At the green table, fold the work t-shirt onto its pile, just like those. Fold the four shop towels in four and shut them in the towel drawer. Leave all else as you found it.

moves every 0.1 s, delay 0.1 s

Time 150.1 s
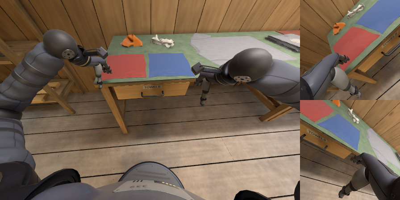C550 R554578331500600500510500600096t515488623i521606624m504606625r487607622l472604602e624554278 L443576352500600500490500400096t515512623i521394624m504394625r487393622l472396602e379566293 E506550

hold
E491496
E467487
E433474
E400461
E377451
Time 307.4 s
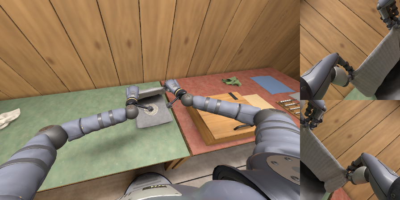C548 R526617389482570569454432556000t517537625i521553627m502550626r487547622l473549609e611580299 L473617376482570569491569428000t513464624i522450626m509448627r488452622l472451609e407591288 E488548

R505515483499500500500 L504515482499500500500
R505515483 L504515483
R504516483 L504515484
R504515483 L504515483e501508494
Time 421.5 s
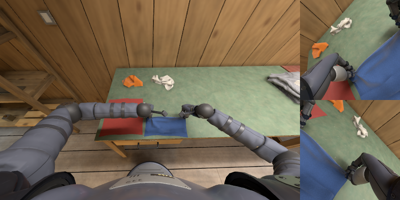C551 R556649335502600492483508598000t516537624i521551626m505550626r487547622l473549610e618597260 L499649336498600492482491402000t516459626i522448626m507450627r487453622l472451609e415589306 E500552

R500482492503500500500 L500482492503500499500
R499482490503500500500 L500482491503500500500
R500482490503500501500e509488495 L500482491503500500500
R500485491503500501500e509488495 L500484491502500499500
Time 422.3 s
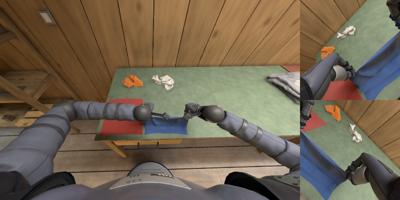C552 R556636329500600500483500599000t516537624i521551626m505550626r487547622l473549610e624590256 L499636330500600500482500402000t516459626i522448626m507450627r487453622l472451609e413586306 E500552

L500499499
hold
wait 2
R500494499 L499494499
R500487499 L499487498e499492504
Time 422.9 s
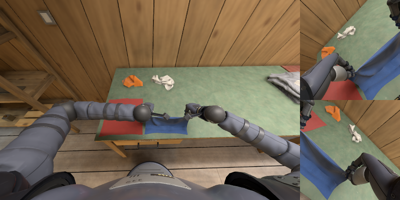C552 R556636328500600500483500599000t516537624i521551626m505550626r487547622l473549610e625589255 L499636329500600500482500402000t516459626i522448626m507450627r487453622l472451609e413586306 E500552

R500480498 L499479497e499488506
R501475498 L499475496
R501472499 L499473496
R501473500 L499473498
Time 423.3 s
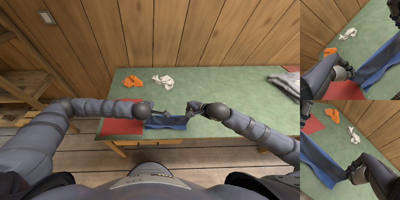C552 R556627328500600500483500599000t516537624i521551626m505550626r487547622l473549610e627585257 L498626328500600500482500402000t516459626i522448626m507450627r487453622l472451609e412581309 E500552

R500476500 L499475499
R500479500 L499479499
R501483500 L499484499
R501488500 L500488500
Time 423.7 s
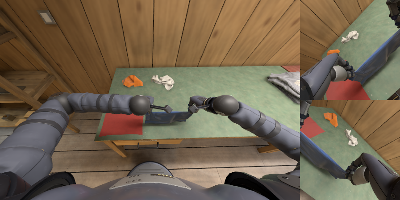C552 R556618328500600500484500599000t516537624i521551626m505550626r487547622l473549610e627583259 L498618327500600500482500402000t516459626i522448626m507450627r487453622l472451609e413578310 E500552

hold
R500498500
R500500500
hold
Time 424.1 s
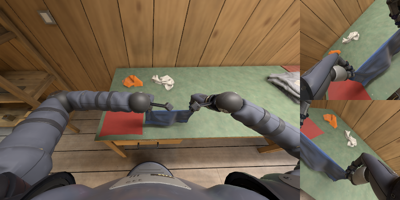C552 R557614328500600500483500599000t516537624i521551626m505550626r487547622l473549610e627583260 L498614327500600500482500402000t516459626i522448626m507450627r487453622l472451609e413577311 E500552

hold
hold
hold
hold
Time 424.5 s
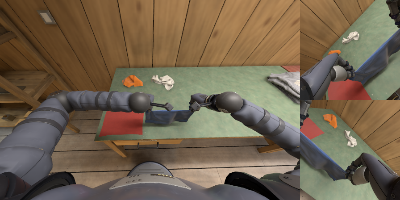C552 R557615328500600500483500599000t516537624i521551626m505550626r487547622l473549610e627583260 L498615327500600500482500402000t516459626i522448626m507450627r487453622l472451609e413577311 E500552

hold
hold
hold
hold
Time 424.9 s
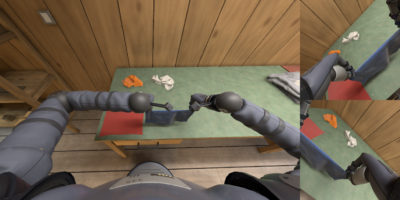C552 R557615328500600500483500599000t516537624i521551626m505550626r487547622l473549610e627583260 L498615327500600500482500402000t516459626i522448626m507450627r487453622l472451609e413577311 E500552

hold
hold
hold
hold
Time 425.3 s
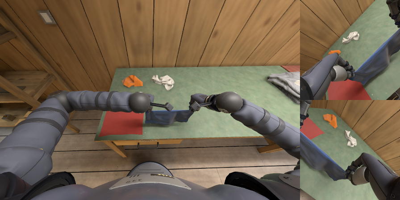C552 R557615328500600500483500599000t516537624i521551626m505550626r487547622l473549610e627583260 L498615327500600500482500402000t516459626i522448626m507450627r487453622l472451609e413577311 E500552

hold
hold
hold
hold
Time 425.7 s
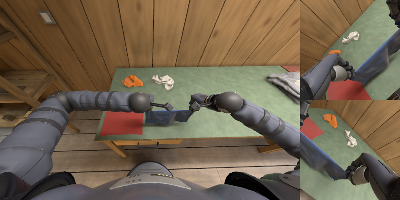C552 R557615328500600500483500599000t516537624i521551626m505550626r487547622l473549610e627583260 L498615327500600500482500402000t516459626i522448626m507450627r487453622l472451609e413577311 E500552

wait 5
R501500506 L501499505e499495502
R503500513 L502500512
R504501521 L504501519
R505501526 L505502523
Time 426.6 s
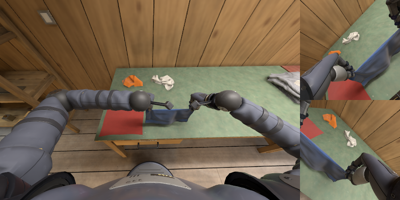C551 R557615331500600500483500599000t516537624i521551626m505550626r487547622l473549610e626584262 L499615331500600500482500402000t516459626i522448626m507450627r487453622l472451609e414575312 E500552

R506502527 L505502526
R506502527 L506502526
R506503527 L506502526
R506503527 L506503527
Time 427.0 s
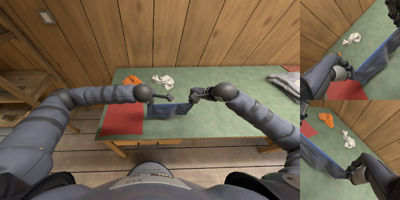C552 R560615343500600500483501599000t516537624i521551626m505550626r487547622l473549610e623586268 L501616341500600499482499402000t516459626i522448626m507450627r487453622l472451609e416575313 E500552

R506504527 L506504527e507496504
R506505525 L505505526
R505510518502500500500 L504510518502500500500
R504515508504500501500 L504515508504500499500
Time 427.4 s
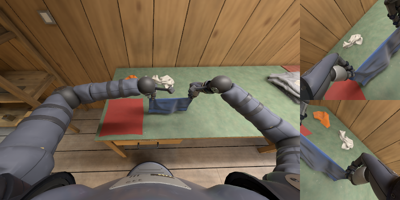C552 R562617353500600499483501599000t516537624i521551626m505550626r487547622l473549610e620588272 L503617351500600499482499402000t516459626i522448626m507450627r487453622l472451609e419574314 E500552

R504518494507500501500 L503519495507500499500
R503519484509500501500 L501520484509500498500
R501520479510500502500 L500520478510500498500
R501520478510500502500 L500520478510500498500
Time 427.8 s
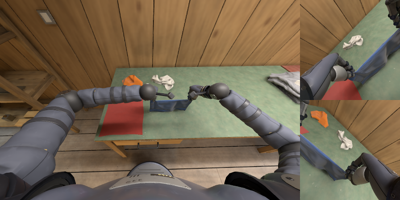C552 R563624352499600508483492598000t516537624i521551626m505550626r487547622l473549610e622589265 L505624351501600508482508402000t516459626i522448626m507450627r487453622l472451609e419579312 E500552

R501520478510500502500 L500520478510500498500e497516491
R501520478511500502500t503534483 L500520478510500498500t504460480
R501520477511500502500 L500520478511500498500
R500519477510500502500i498479490e503501469 L500520477511500498500
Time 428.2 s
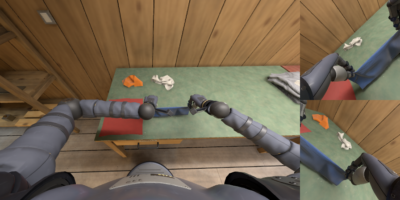C552 R564633344496597523484476596000t516538624i521551626m505550626r487547622l473549610e626589251 L505633342504597523483523404000t516460626i522448626m507450627r487453622l472451609e417587308 E500552

R500519478510500501500e500504469 L500519477510500498500
R501519478510500501500 L500519478510500499500
R501520478510500502500 L500519478510500499500
R501519477510500502500 L500519477510500498500
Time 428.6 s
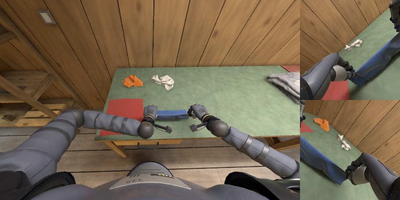C552 R564641335494593537484462591000t517538624i521551626m505549625r487547622l473549610e626591237 L505641333507593537483538409000t516460626i522448626m507450627r487453622l472451609e418595303 E500552

R501518477511500501500 L501519476510500498500e506517488
R500518476511500501500 L501518476510500498500e508517489
R500518476511500502500 L500517476511500498500e508518487
R501517476510500502500 L500517476510500498500e507518485
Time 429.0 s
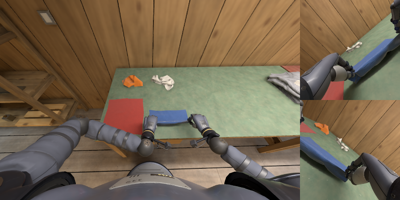C551 R564648326491585551486448584000t517538624i522551626m505549625r487547622l473549610e616600217 L506648324509586551485552416000t516460626i522448626m506451626r487453622l472451609e420603297 E500552

R501513477509500501500 L500513477508500499500e508515487
R501510479507500500500 L500510479507500499500
R501507484504501500500 L500507484505500499500
R500505489503500500500 L500504489e500509489
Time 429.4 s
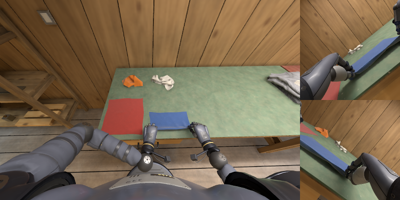C551 R564654316489578561487438577000t517538624i522551626m505549625r487547622l473549610e591609194 L506654315511578561486562423000t516460626i522449626m506451626r487453622l472451609e423610292 E500552

R500503495 L501502495501500500500
hold
R500499500 L500500500
hold
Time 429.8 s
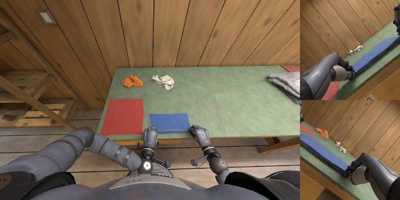C551 R564655313489577563487436575000t517539624i522552626m505549625r487547622l473549610e580611190 L506655312512576563486564425000t516460626i522449626m506451626r487453622l472451609e424612288 E500552

hold
hold
Rt502530486i498481492m500492496r500501500l499502500 L500500499t503464483i497518492m498510494r500498500l500498500
R500499499t500515493i499493496m499501498r500508501l499507500 Lt501481492i499504498m498501497r500492500l499494501
R500499498t499497499i500508500m499511500r500512501l499515500 L500499498t500503498i499494499m499489500r500486500l499486501e498502496
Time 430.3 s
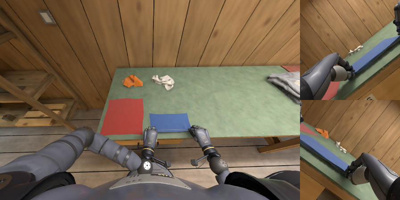C552 R564655313489577563487436575000t517538624i520551626m505549625r487548622l472550610e580611189 L506655311512577563486564425000t516460626i522448626m503451626r487452622l472450609e423612288 E500552

R500499498t499491500i501513500m499514500r500515500l500516500 L500499498t499512499i499493499m501486500r500489500l500486500e496504493
R500499498t498488501i500515500m500515501 L500499497t499514499i499487499m501486500r501492500e496505492
R500499498t499491501i500508499m500508500r500507499 Li499490500m500492500r500494500l501494499e496504493
Rt500497500i500502499m500502500 Lt500504500i500495500m500497500r500495500
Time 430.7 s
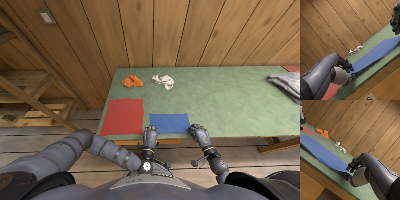C551 R564655312489576564487436575015t515532624i521563626m504562625r487562622l472565610e580610189 L506655311512577563486564425013t515468625i521441625m504438626r487440622l472437609e422614286 E500552

Ri500498500 Lt501500500
L500500500i500501500m500501500
Lt500499500
R500500498 L500499498
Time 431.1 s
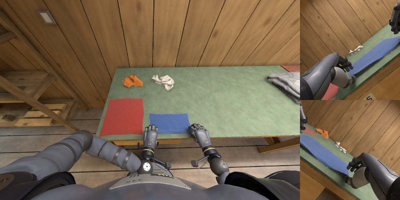C552 R564655312489576564487436575020t515529624i521564626m504564625r487565621l472567610e580610188 L506655310512577563486564425021t515471624i521436625m504435625r487435622l473434609e422614285 E500552

R501498489499501500500 L500497489499500500500
R501494481498501500500 L499494481498500500500e497508488
R496483481495500499500 L495485480495500501500e490507485
R490474485492500499500 L490476484491499502500e486503488
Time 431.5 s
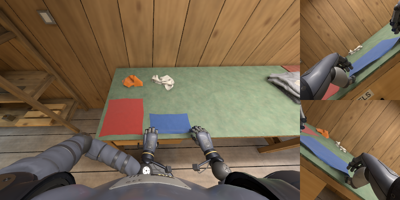C552 R565653307490578562487437577020t515529624i521564626m504564625r487565621l472567610e579607185 L505653305511578561486562423020t515471624i521436625m504436625r487435622l473434609e422616283 E500552

R482472493489500499500 L484473491489498502500e480500487
R472475501487500498500e576477555 L474475500487498502500e471493491
R472482504488500497500 L473480505489499502500
R483491501492500498500 L483489504494500501500
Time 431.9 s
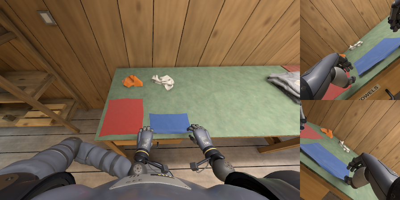C552 R555642304492587549486451586020t515529624i521564626m504564625r487565621l472567610e610593196 L496642302508588547486548413020t515471624i521436625m504436625r487435622l473434609e412616278 E500552

hold
hold
hold
hold
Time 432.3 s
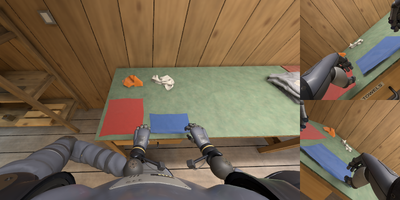C551 R553641304493589545486455588020t515529624i521564626m504564625r487565621l472567610e615594204 L494641302507589545486545412020t515471624i521436625m504436625r487435622l473434609e408613279 E500552

hold
L499501501
L499501501
hold
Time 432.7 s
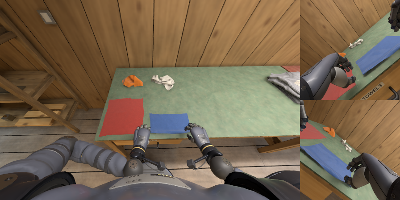C552 R553641304493589545485455588020t515529624i521564626m504564625r487565621l472567610e615594203 L494641302507589545486545412020t515471624i521436625m504436625r487435622l473434609e409613278 E500552

hold
hold
R483494509496500499500t500496501i500504500m500504501r500504500l500504500 L484494508496499501500t500503500i500497500m500497500r500497500l500496500
R467488517492500499500t500490501i500510500m500510501r500510500l500510500 L467488515492499501500t500510500i500490500m500490500r500490500l500490500
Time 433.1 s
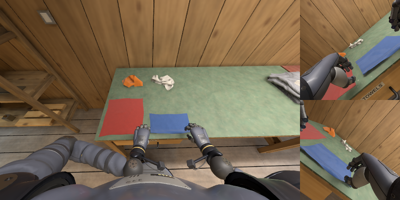C551 R553641304493590544486455588020t515529624i521564626m504564625r487565621l472567610e615594203 L494641303507589544486545412020t515471624i521436625m504436625r487435622l473434609e408613278 E500552

R459487522491500498500m500509500 L459487520490499501500e457467503
R458490523491500498500 L459490522491499501500e458464502
R458491523492499499500 L460491521492499501500e459462497
R459492522493499499500m500501500 L461493521493499501500l500499500e461461492
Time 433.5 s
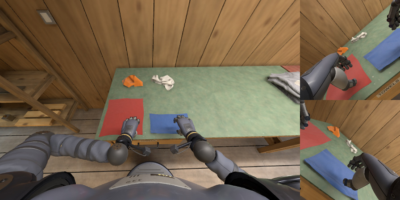C552 R536636313495595532485467593039t515520625i521574626m504574625r487575621l472576610e607611222 L477636311505595532487532406039t515480624i521426625m504426625r487425622l472424609e393601279 E500552

R459495522493500499500 L460495521493499501500e464460489
R458498523492500499500 L459498522493499501500e467461486
R458500523492500499500 L458500522493499501500
R458501523493500499500 L459502522493498501500
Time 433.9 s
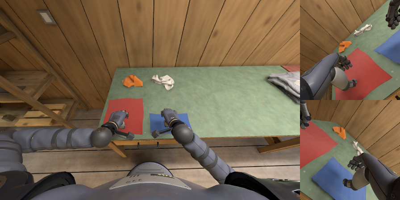C552 R518635322497598522484478596040t515519625i521574626m504574625r487575621l472577610e586626242 L460634320503597522488522403040t515481624i521426625m504426625r487425622l472423609e377584275 E500552

R459504522494501499500e456504536 L459504522493498501500
R460505522494501500500e469495544 L460506522494498501500
R460507523494501500500e478489549 L460508523494498501500
R461510524494501499500e474489542 L461509524494498500500
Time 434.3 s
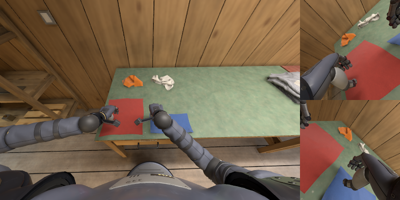C551 R501637332498599512485488598040t515519625i521574626m504574625r487575621l472577610e568628260 L442637329501599512490512401040t515481624i521426625m504426625r487425622l472423609e368572267 E500552

R462512525494500499500 L461511525494498500500
R464514523494500500500 L463515523494499501500
R471519519496500500500 L471520519495500501500
R480523515497500500500 L480523515496500500500
